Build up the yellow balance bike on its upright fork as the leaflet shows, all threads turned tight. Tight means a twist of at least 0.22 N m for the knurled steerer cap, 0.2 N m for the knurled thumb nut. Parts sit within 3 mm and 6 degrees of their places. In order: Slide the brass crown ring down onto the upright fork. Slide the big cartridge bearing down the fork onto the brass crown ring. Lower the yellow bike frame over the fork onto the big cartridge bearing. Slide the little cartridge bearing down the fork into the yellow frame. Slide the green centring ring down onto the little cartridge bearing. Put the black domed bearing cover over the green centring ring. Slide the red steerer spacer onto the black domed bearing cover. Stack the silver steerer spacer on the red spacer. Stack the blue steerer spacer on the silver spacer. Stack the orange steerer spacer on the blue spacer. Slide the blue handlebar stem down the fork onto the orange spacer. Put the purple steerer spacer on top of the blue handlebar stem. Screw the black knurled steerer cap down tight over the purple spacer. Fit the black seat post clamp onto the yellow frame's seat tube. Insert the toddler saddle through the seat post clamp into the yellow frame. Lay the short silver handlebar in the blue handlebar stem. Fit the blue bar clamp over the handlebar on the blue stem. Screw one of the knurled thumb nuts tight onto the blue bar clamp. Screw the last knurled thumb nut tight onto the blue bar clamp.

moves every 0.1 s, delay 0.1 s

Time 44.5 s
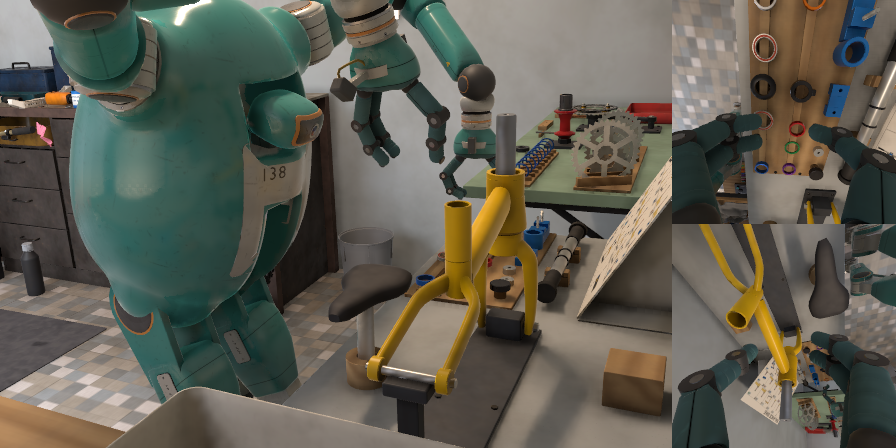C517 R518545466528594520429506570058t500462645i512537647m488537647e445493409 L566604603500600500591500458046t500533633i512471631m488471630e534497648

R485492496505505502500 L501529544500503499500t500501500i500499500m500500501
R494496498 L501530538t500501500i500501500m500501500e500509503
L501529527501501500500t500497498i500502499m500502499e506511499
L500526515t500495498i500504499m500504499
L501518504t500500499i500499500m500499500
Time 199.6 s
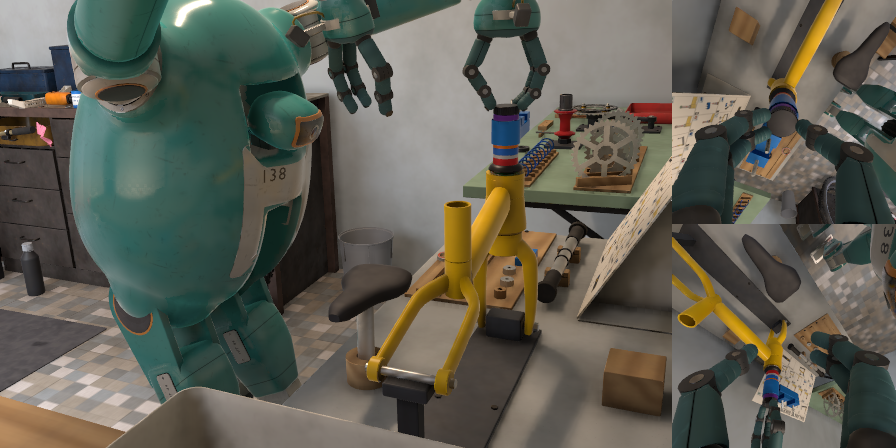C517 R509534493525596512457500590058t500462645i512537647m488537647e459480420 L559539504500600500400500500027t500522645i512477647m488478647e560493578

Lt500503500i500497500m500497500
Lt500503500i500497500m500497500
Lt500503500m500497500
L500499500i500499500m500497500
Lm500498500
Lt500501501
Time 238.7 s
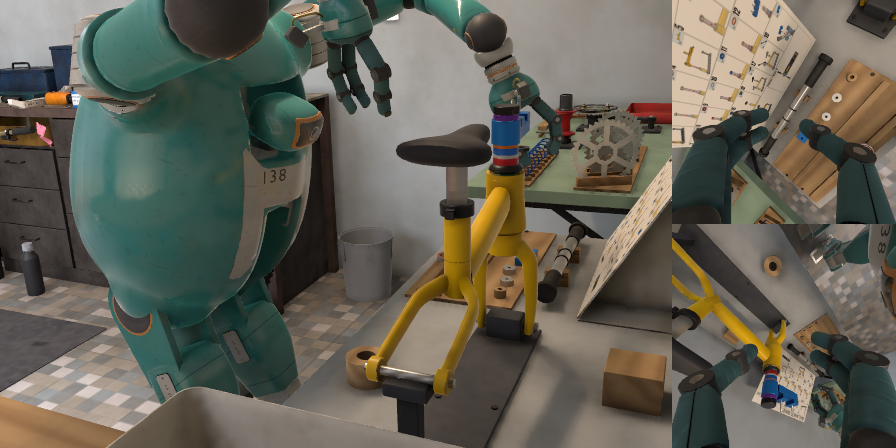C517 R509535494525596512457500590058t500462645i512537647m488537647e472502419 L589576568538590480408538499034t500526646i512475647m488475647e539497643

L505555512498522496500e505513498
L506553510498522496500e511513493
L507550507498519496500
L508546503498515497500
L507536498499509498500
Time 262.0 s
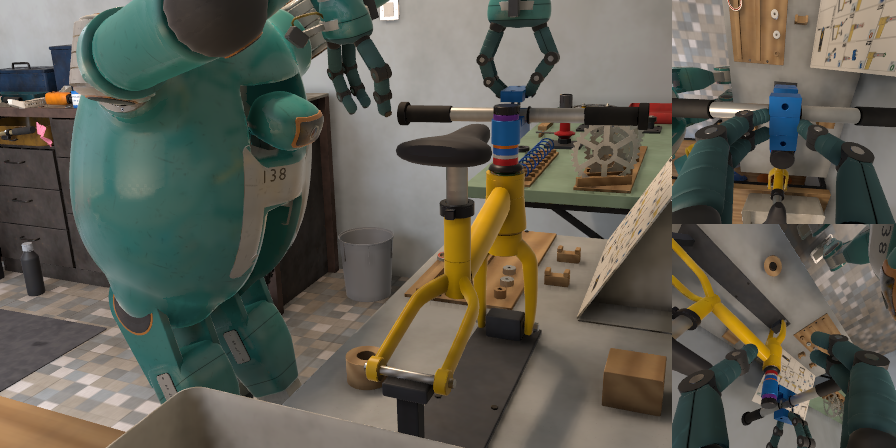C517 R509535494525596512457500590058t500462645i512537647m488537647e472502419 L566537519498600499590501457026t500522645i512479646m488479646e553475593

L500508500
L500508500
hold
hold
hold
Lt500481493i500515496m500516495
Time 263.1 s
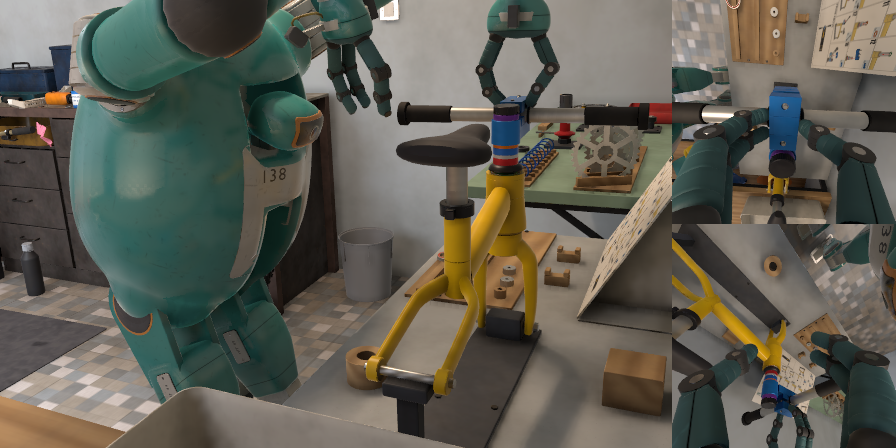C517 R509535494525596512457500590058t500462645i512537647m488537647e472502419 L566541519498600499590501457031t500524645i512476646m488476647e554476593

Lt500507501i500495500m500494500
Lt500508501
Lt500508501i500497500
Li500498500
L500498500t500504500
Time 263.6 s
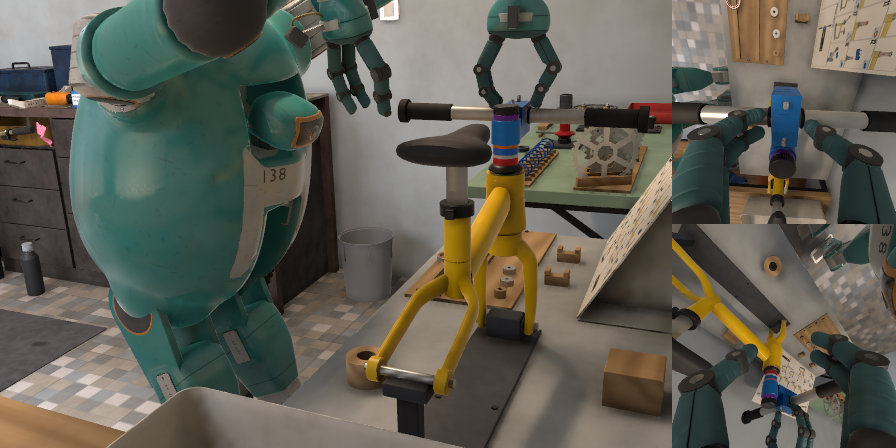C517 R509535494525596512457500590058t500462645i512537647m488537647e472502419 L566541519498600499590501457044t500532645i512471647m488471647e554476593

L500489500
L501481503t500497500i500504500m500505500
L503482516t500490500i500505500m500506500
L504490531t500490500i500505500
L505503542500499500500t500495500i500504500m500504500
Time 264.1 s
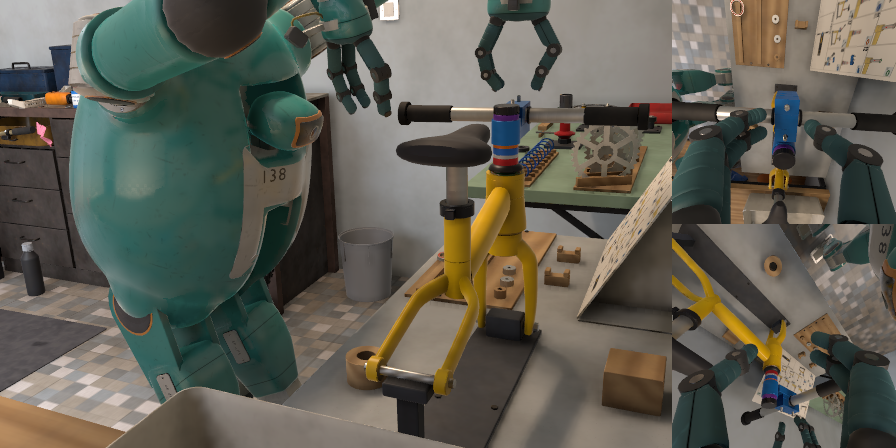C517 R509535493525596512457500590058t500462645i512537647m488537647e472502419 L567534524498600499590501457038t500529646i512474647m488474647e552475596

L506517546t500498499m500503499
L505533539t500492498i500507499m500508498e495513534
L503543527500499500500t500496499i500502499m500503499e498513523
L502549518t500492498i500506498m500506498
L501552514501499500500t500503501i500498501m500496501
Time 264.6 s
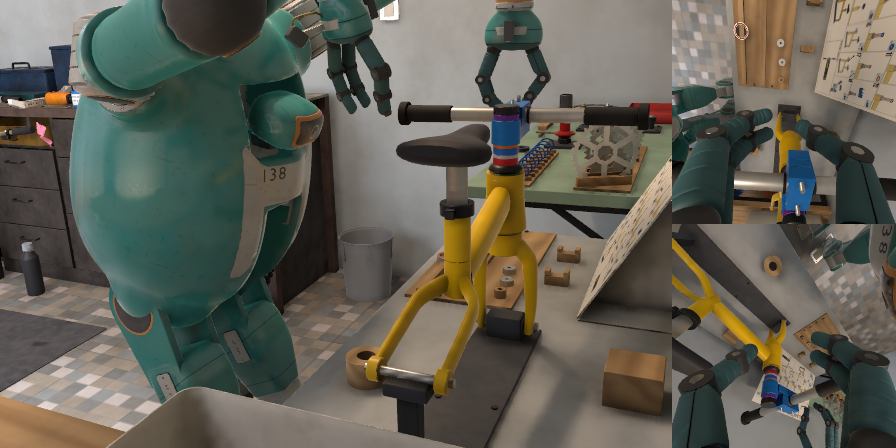C517 R509535494525596512457500590058t500462645i512537647m488537647e471502419 L570547543498600499591501459024t500521644i512479646m488481646e551480615

L501552514m500496501
L501552514500499499500
L502552514e505516502
L502552513500499500500i500499500
L501552513500499500500
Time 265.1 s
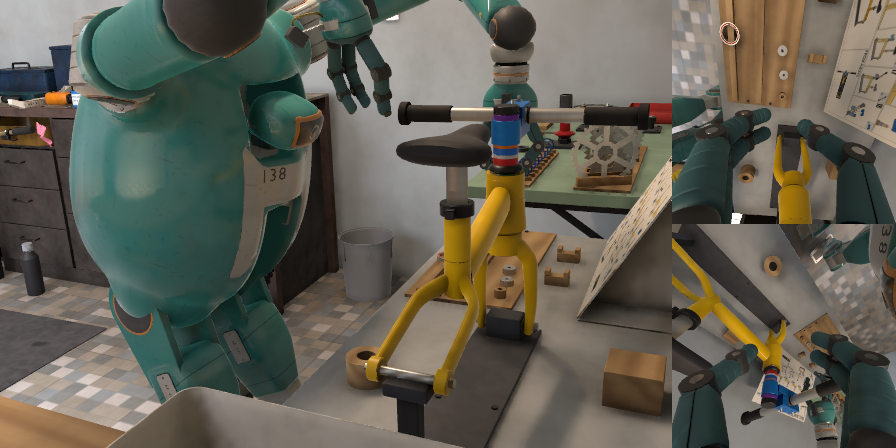C517 R509535494525596512457500590058t500462645i512537647m488537647e472502419 L571579551499600500592501460029t500524645i512478647m488478646e554490618

L501553513
L502552514500499499500
L502551513e507521495
L501548511500499500500e507521493
L501544508e507521492
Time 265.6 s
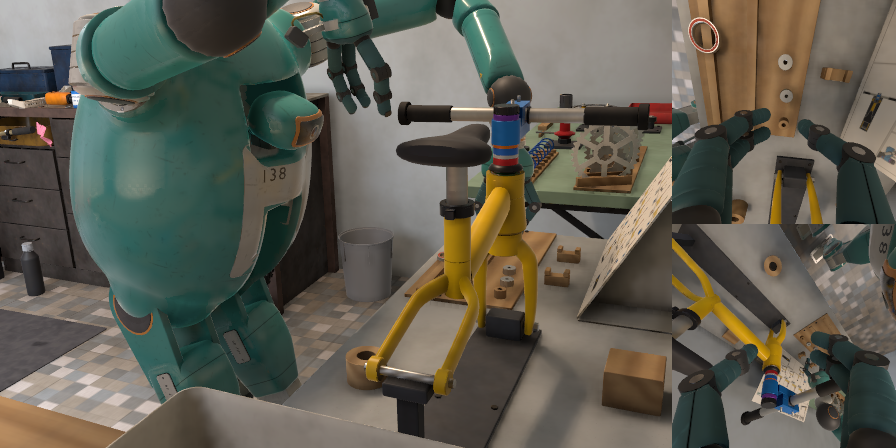C517 R509535494525596512457500590058t500462645i512537647m488537647e472502419 L572607559499600500592501462029t500524645i512477647m488478646e557502616

L500535505
L500524502
L501512500
hold
hold
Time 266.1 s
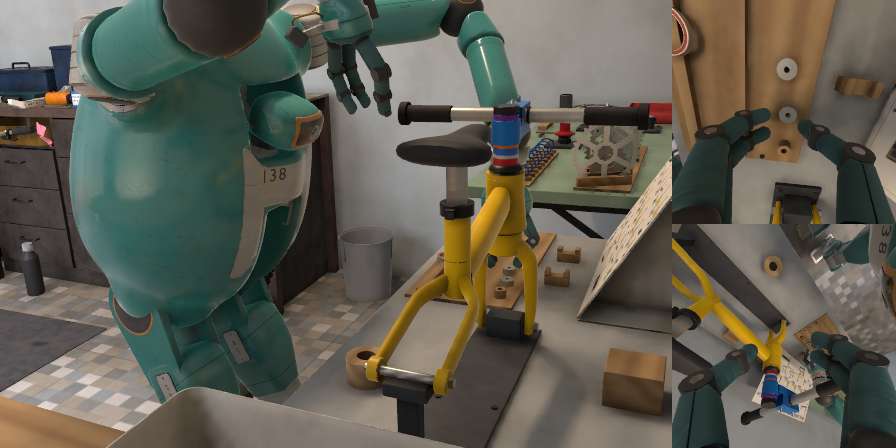C517 R509535494525596512457500590058t500462645i512537647m488537647e472502419 L572621560499600500592501462029t500524645i512477647m488478646e560511613

hold
L502506499
L503513497
L502515497
L502513498
L501512500
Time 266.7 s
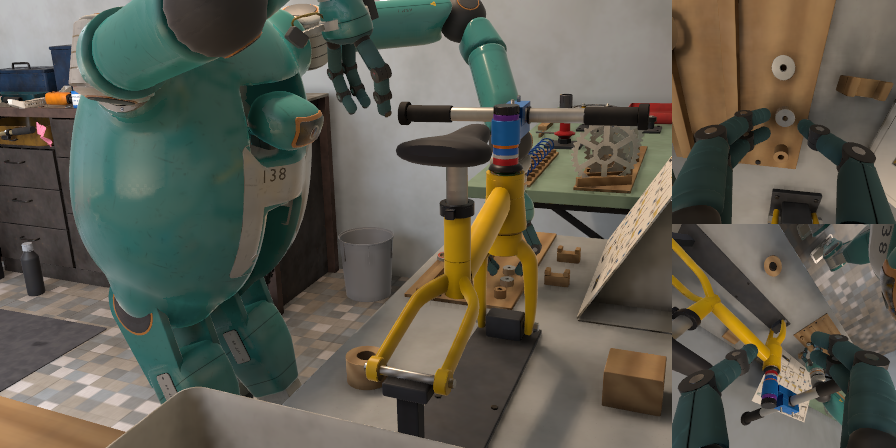C517 R509535493525596512457500590058t500462645i512537647m488537647e472502419 L573626559499600500592501462029t500524645i512477647m488478646e561514610

L500511500
L500506500
hold
hold
Lt500496500i500505500m500504500
hold
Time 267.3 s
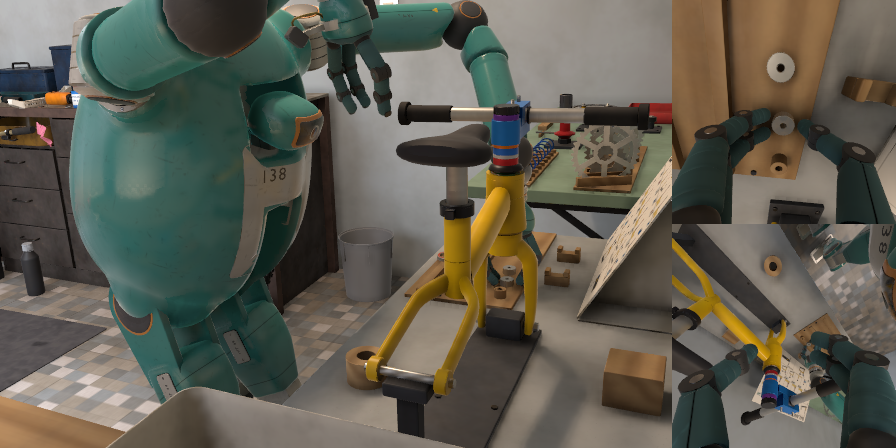C517 R509535494525596512457500590058t500462645i512537647m488537647e472502419 L573630559499600500592501462030t500524645i512477647m488478646e561517609

Lt500496500i500505500m500504500
Lt500496500i500505500m500504500
Lt500496500i500505500m500504500
Lt500496500i500505500m500504500
Lt500501500i500501499m500502500
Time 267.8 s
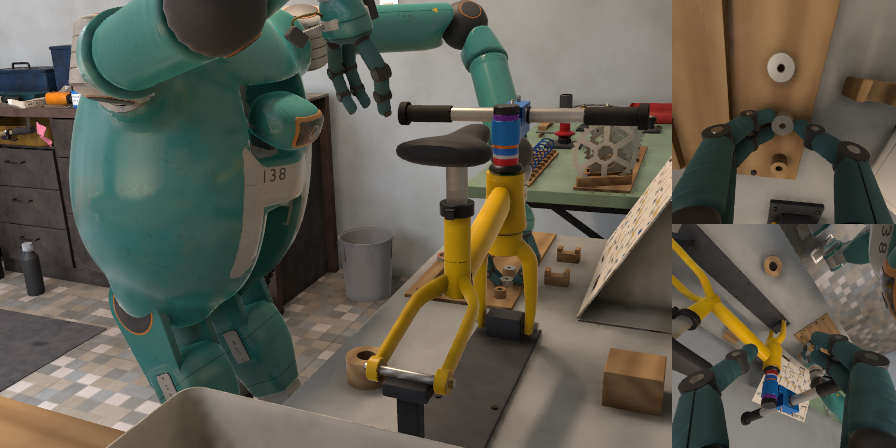C517 R509535494525596512457500590058t500462645i512537647m488537647e472502419 L573630559499600500592501462019t500519645i512483647m488483646e561517609

Lt500493497i500507497m500505498
Lt500484494i500512495m500511496
Lt500478490i500516494m500515494
Li500516494
Li500517494m500516494
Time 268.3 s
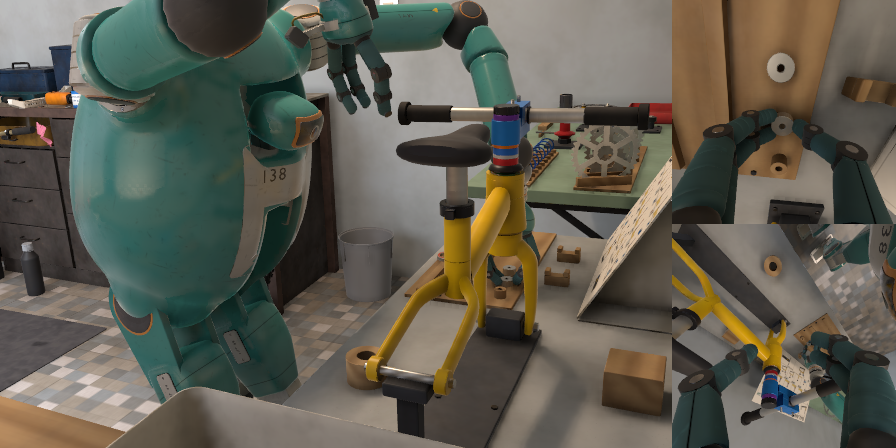C517 R509535494525596512457500590058t500462645i512537647m488537647e472502419 L574630559499600500592501462015t500517645i512485646m488484646e561517609

hold
Li500517493
hold
L500494500
L500483500
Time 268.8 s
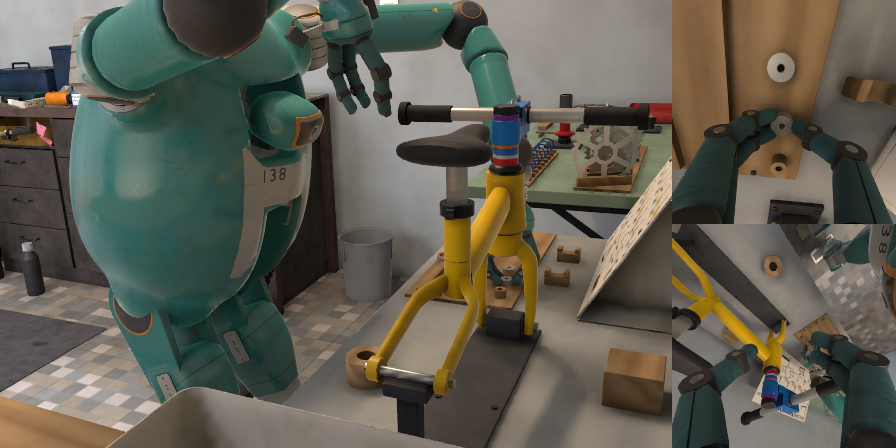C517 R509535494525596512457500590058t500462645i512537647m488537647e472502419 L573630559499600500592501462015t500516644i512485647m488484646e561517609

L500471498500497500500
L498462496500493500500e495475509
L495454493500488500500e494471509
L493449490500483500500e492471510
L492448488500480500500e492474507
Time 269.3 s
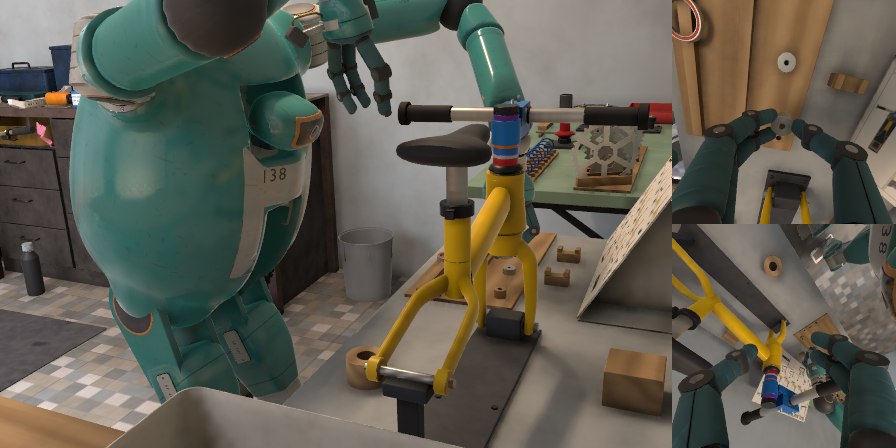C517 R509535494525596512457500590058t500462645i512537647m488537647e472502419 L572613558500600500596500472015t500516644i512485647m488484646e559506613

L493446487501479500500e492474505
L492448488501479501500e492476504
L493447487500479501500
L492446487500479501500
L492448488501480501500
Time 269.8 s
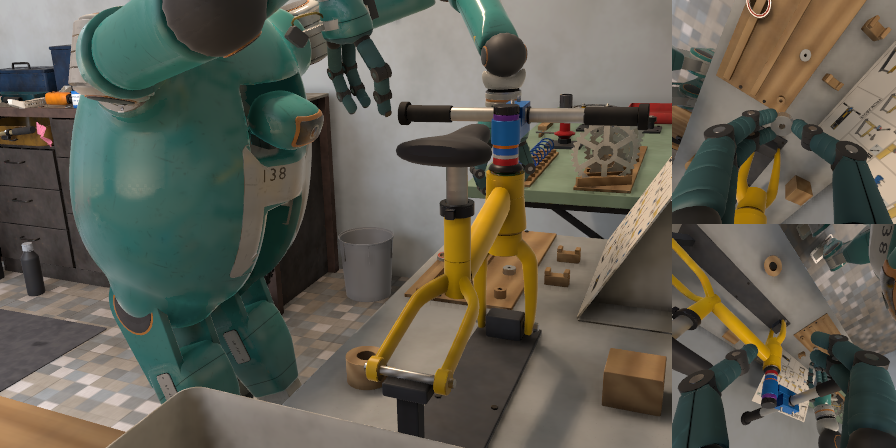C517 R509535493525596512457500590058t500462645i512537647m488537647e471502419 L568583551500600500599500511015t500516644i512485647m488484646e555492617

L493447488501479500500
L492447487501479500500e492476497
L492447487500479500500e492476494
L493447487500479501500e491479493
L493447487500479501500
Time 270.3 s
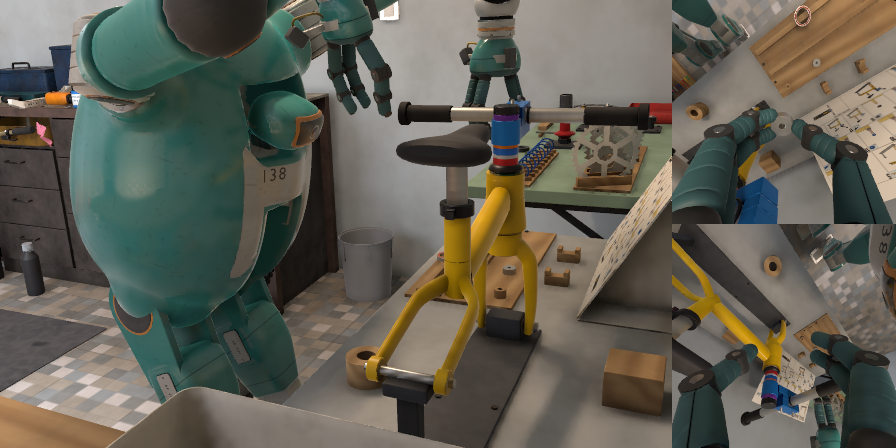C517 R509535493525596512457500590058t500462645i512537647m488537647e471502419 L563554544500600500587500549015t500516644i512485647m488484646e550481616

L493449485501478500500
L496455477501477500500
L502470464500475500500
L507486455500475500500
L510501453500478500500e506493452
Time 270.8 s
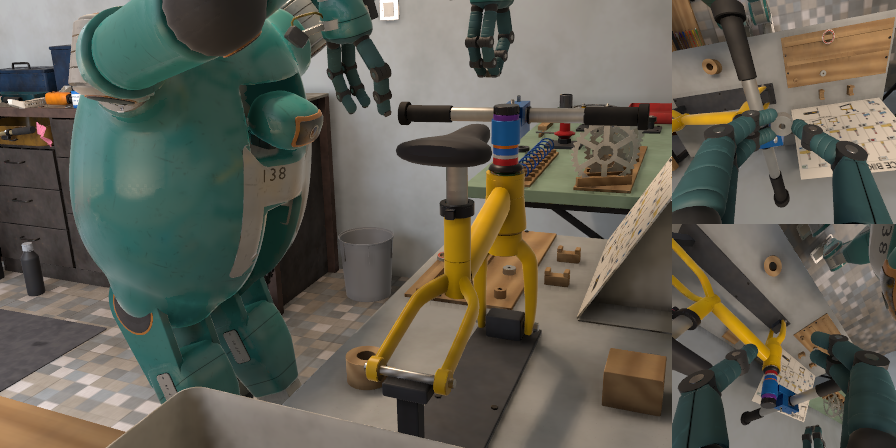C517 R509535494525596512457500590058t500462645i512537647m488537647e472502419 L561529532500600500558500581015t500516644i512485647m488484646e548470606

L510511461500483500500e504497461
L507515475500490500500
L503512489500495500500
L501506497
hold
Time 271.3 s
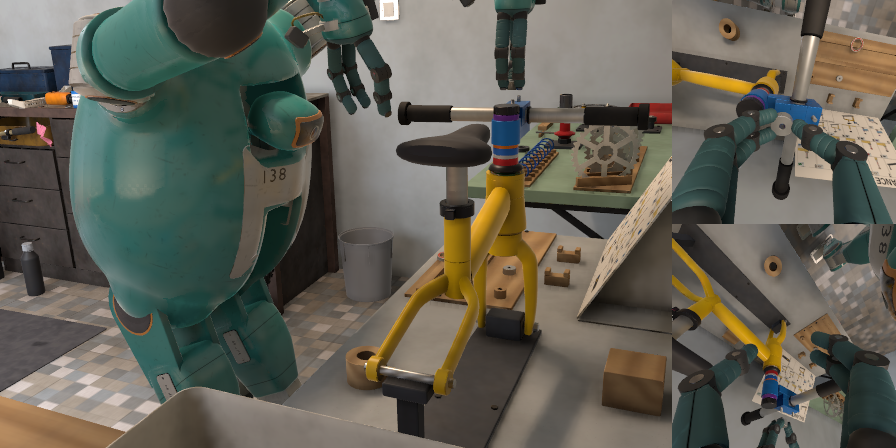C517 R509535493525596512457500590058t500462645i512537647m488537647e472502419 L564533515499600501534499594015t500516644i512485647m488484646e549469587

hold
hold
L500504500497500500500
L500508500495500501500
L501508500
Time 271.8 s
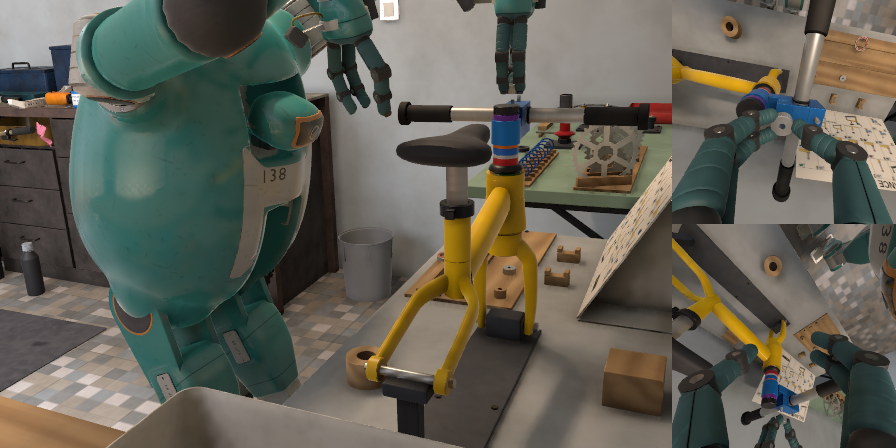C517 R509535493525596512457500590058t500462645i512537647m488537647e472502419 L564534514500600499534501594015t500516644i512485647m488484646e550469588

L500506500
L500506500
L500506500
hold
hold
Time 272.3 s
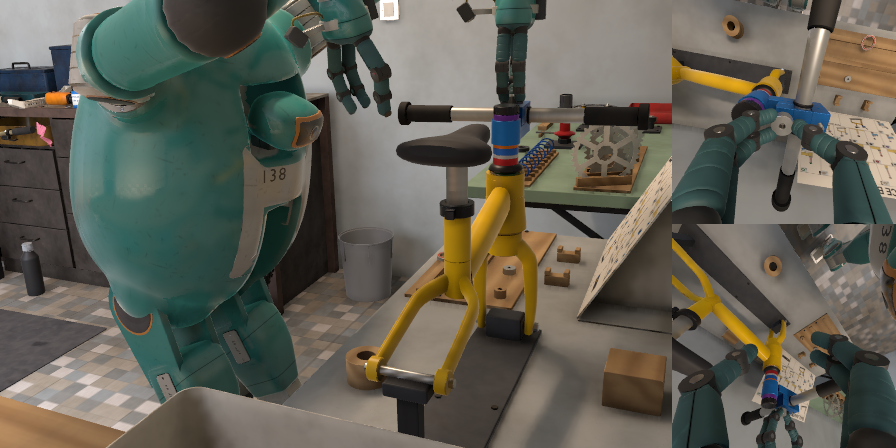C517 R509535493525596512457500590058t500462645i512537647m488537647e472502419 L564538515498600496534504594014t500516645i512485647m488485646e551471590

hold
L500500499502514499500
L501500499503529498500
L501500498502543499500
L501501499501552499500
L501501499500557499500e505509500
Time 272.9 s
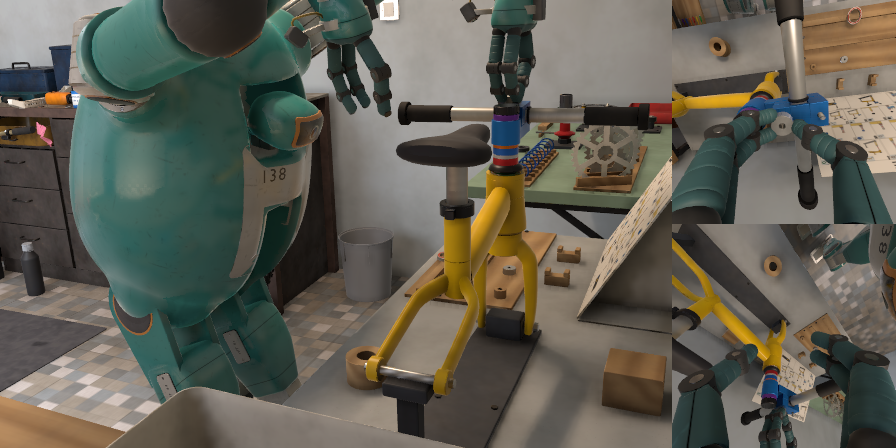C517 R509535494525596512457500590058t500462645i512537647m488537647e472502419 L564538514499600500567501574014t500516645i512485646m488485646e552473588

L501500499500558500500
L501500498500558500500
L500500498499558500500
L500500499499559499500e504508501
L500500499499559499500
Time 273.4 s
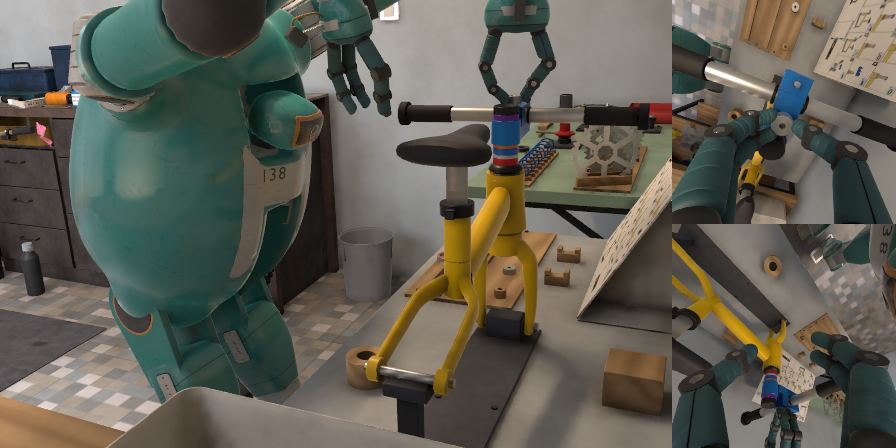C517 R509535494525596512457500590058t500462645i512537647m488537647e471502419 L564538514499600500597501475014t500516645i512485646m488485646e555479588

L500500499500558499500t500482492m500516493
L500500499500558500500e503507499
L500500499499559500500
L500500499499559500500
L500500499499558500500
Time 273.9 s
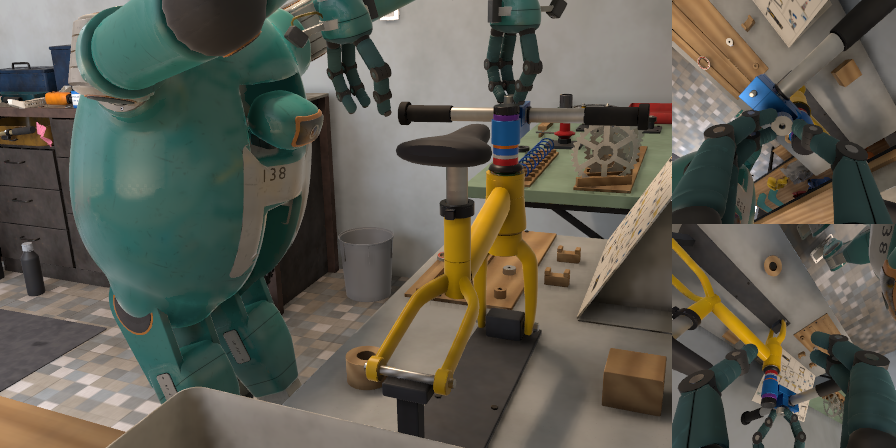C517 R509535494525596512457500590058t500462645i512537647m488537647e471502419 L564539514499600500521501402014t500516645i512485646m488485646e557483588

L500500499499558500500e503507501
L499500500499558500500
L499500500499559500500
L500500500499558500500
L500500500499558500500t500483493i500515495m500513495e502506501
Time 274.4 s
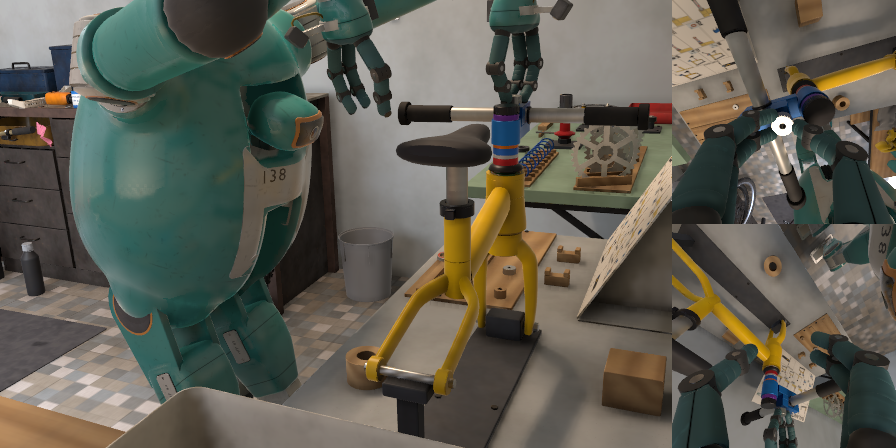C517 R509535494525596512457500590058t500462645i512537647m488537647e472502419 L563539514499600500423500436014t500517645i512485646m488485646e559488588

L500500500499559500500t500481492i500516494m500515494
L500500500499559500500t500483493i500514495m500513495
L500500500500558500500t500486495i500511496m500510496e502507499
L500501501500559500500t500489496i500509497m500508497
L501501500499559500500t500496499i500503499m500503499
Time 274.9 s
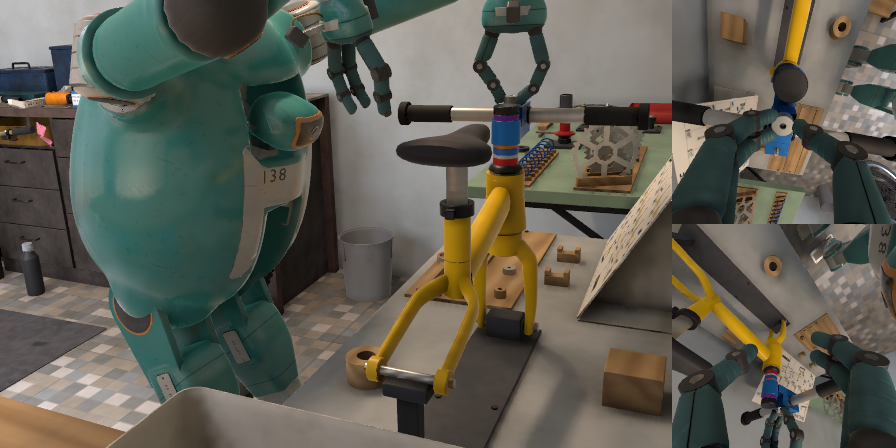C517 R509535494525596512457500590058t500462645i512537647m488537647e472502419 L563539514499600500408499539015t500517645i512485646m488485646e560492588

L501501501500554500500t500501500i500499500m500499500e501505500
L501500501500533500500t500502500i500498500m500498500
L500501500500512500500t500503500i500497500m500497500
L500501500i500497500m500497500
Lt500502500i500497500
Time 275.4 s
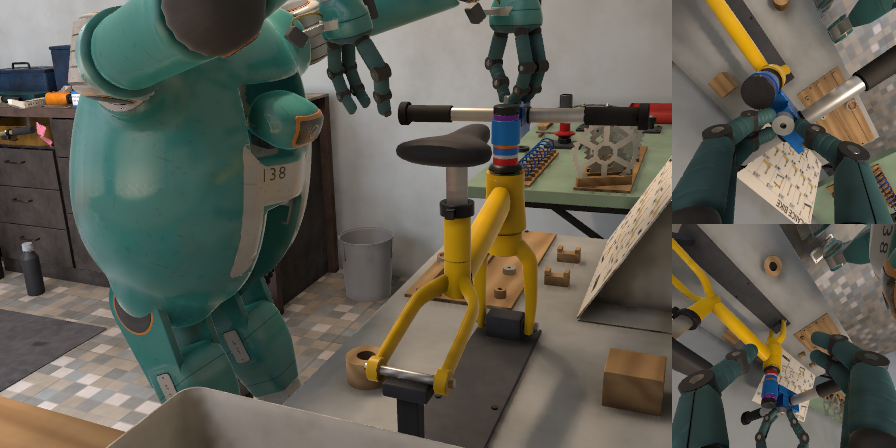C517 R509535493525596512457500590058t500462645i512537647m488537647e471502419 L564539514499600500459500591020t500520646i512483647m488483646e561495588

L500499500500497500500t500500499i500497500
L500497499500487500500i500497500
L501495499500474500500i500497500
L500496499500460500500t500501500i500498500m500499500
L500497499500449500500
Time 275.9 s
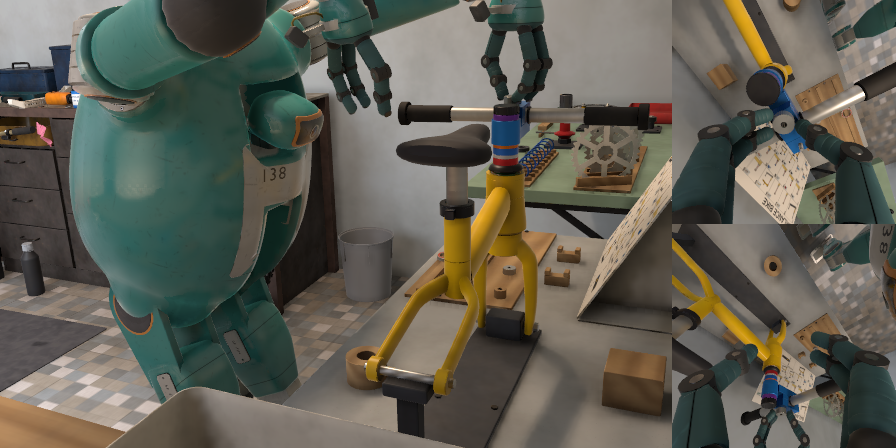C517 R509535494525596512457500590058t500462645i512537647m488537647e471502419 L564538514499600500442500582024t500521645i512480646m488481646e561494587

L500498499501446500500m500498500
L500499499501445500500e497490500
L499500499500445500500
L500499500500445500500
L500499500500445500500
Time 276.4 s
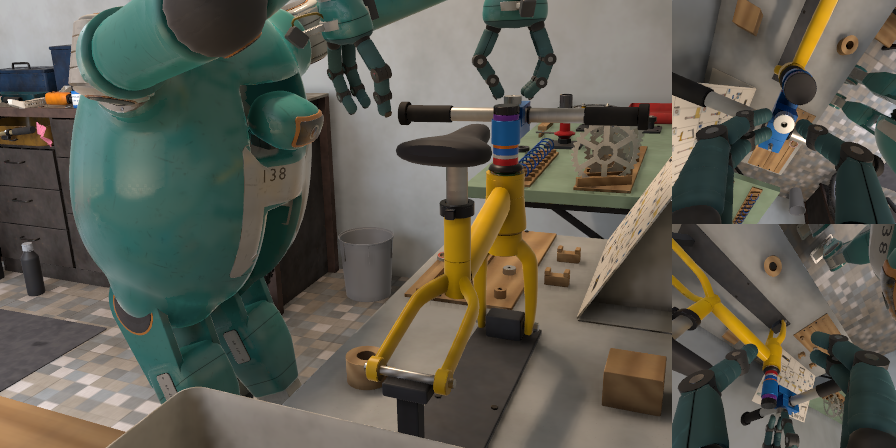C517 R509535493525596512457500590058t500462645i512537647m488537647e472502419 L563537514500600500400500495026t500522645i512479646m488479646e559490587

L500500499500445500500e497491500
L501500499500445501500
L501500499500445501500
L501500499500445500500
L501501500501445500500e496491501
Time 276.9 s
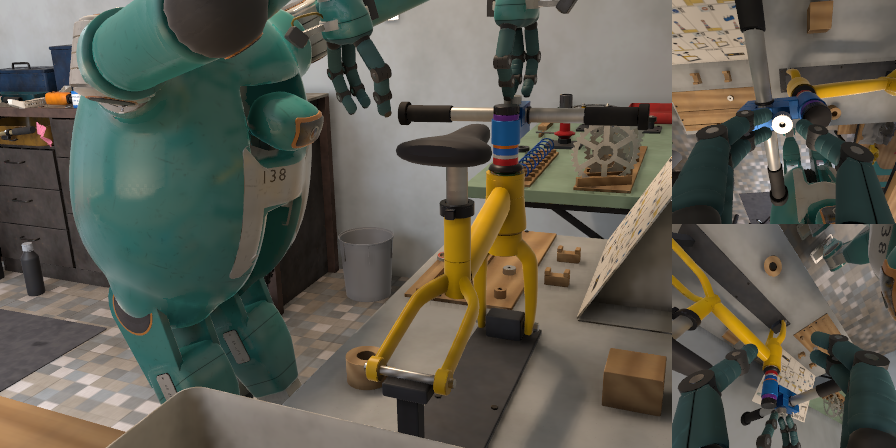C517 R509535493525596512457500590058t500462645i512537647m488537647e472502419 L564537513499600500454499411026t500522645i512479646m488479646e558486588

L501500500501445500500
L501499500501444500500
L500500501500444500500
L500500501500445500500e495489500
L501500501500445500500
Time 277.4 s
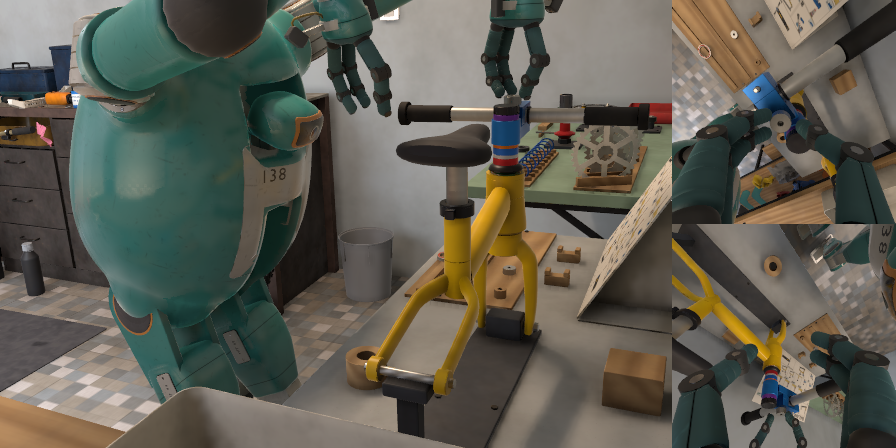C517 R509535493525596512457500590058t500462645i512537647m488537647e472502419 L564537513500600500554500416026t500522645i512479646m488479646e556481588

L501500500500445500500
L500501501501445501500
L500500501500445501500
L500500501500445500500e494489501
L499501501501445500500
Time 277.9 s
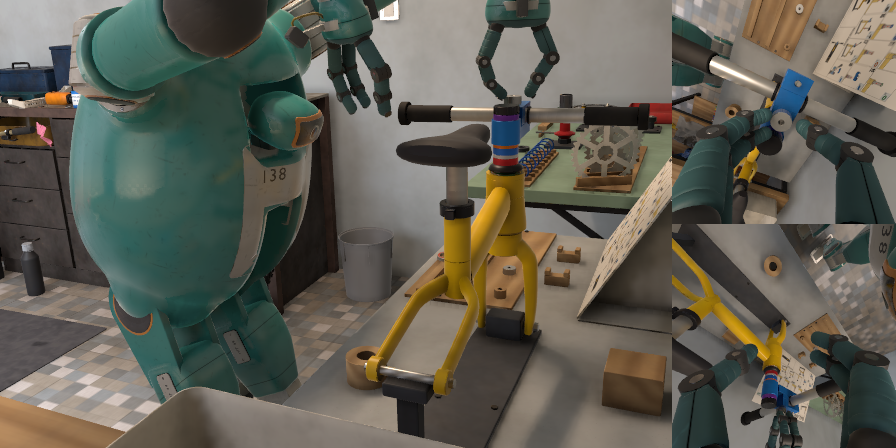C517 R509535493525596512457500590058t500462645i512537647m488537647e472502419 L565537514499600500600501504026t500522645i512479646m488479646e554477588

L499501500501445500500
L500501500501445500500t500497500i500504500m500503500
L499501501500445500500t500496500i500505500m500509500e493488499
L499501501500448500500m500504500
L499501500500468500500t500496500i500505500m500504500
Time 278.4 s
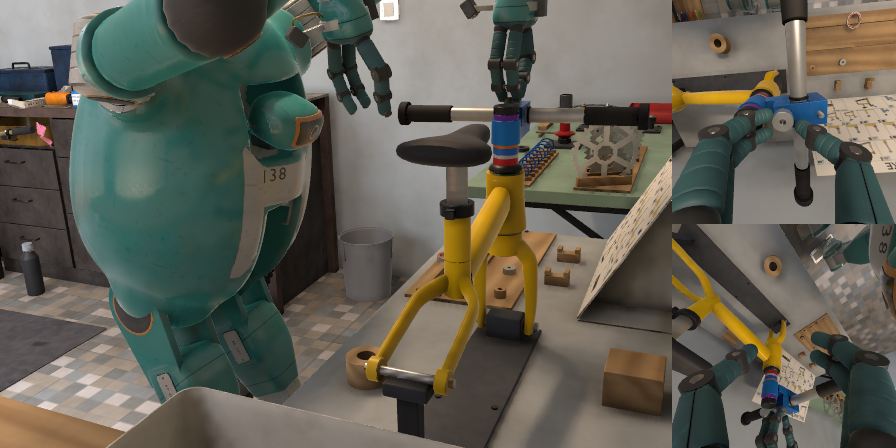C517 R509535493525596512457500590058t500462645i512537647m488537647e472502419 L564537514500600500547500588021t500520645i512481646m488481646e551471587

L500501500500489500500t500496500i500499500m500499500
Lt500498499i500501499m500502499
Lt500494497i500505498m500505498
L500500499500503500500t500490496i500510497m500509497
L500500499500513500500t500488495i500511496m500510497
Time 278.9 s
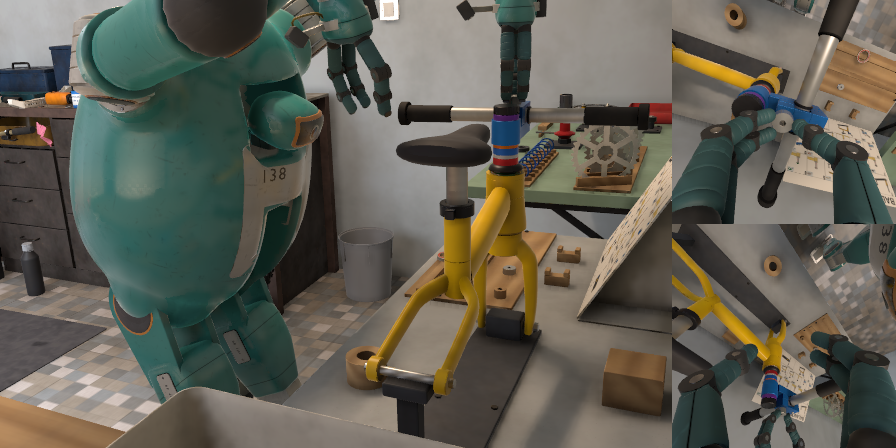C517 R509535494525596512457500590058t500462645i512537647m488537647e472502419 L564537514500600500520500598016t500517645i512483646m488485646e549469587

L501500500500526500500t500493498i500506498m500504499
L501501500500540500500t500497499i500502499m500500501
L501501499500551500500
L501501499499555500500i500502500
L501502499499556500500i500503500m500501500e505509502
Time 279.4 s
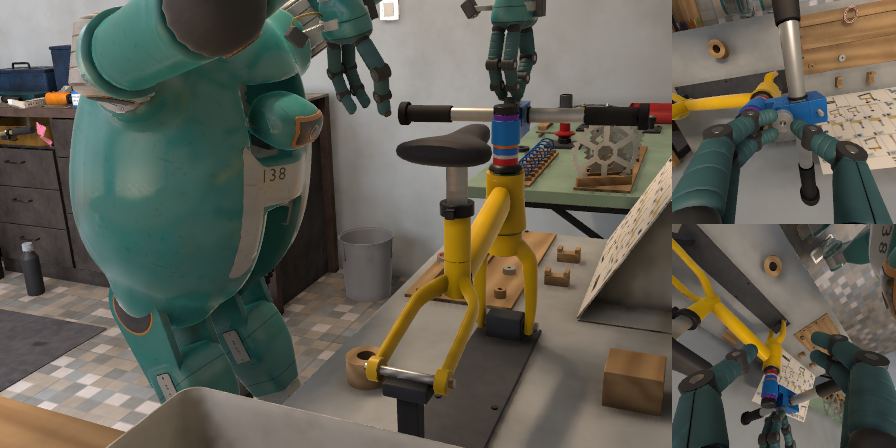C517 R509535494525596512457500590058t500462645i512537647m488537647e472502419 L564537514500600500570500572013t500516644i512485646m488487646e552473587

L501502499500556500500
L501501499500556500500i500504499
L501502500500555500500i500505499
L501502500499556499500m500501500
L501502500499555499500t500498500e504508502
